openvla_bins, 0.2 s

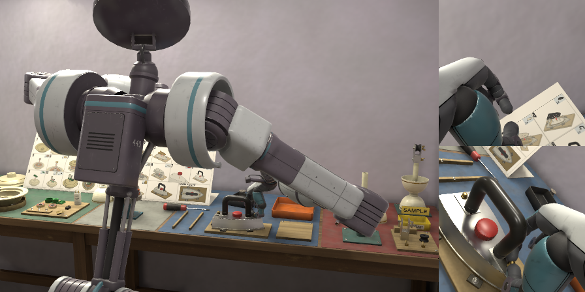R 144 272 1780, 2 98 19, -28 -17 94, 0, tips 25 46 133, 33 69 135, 9 55 88. L -162 -73 2053, 11 84 52, -29 53 -79, 5, tips 25 -40 134, 26 -77 136, 9 -54 92. Base. Camera 677, 0 -98 -20

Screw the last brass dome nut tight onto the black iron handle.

127 128 128 128 135 130 1 128 129 128 128 128 128 128 128 127 128 128 128 128 128 128 11 128 128 128 128 128 128 128 128 128 128 128 128
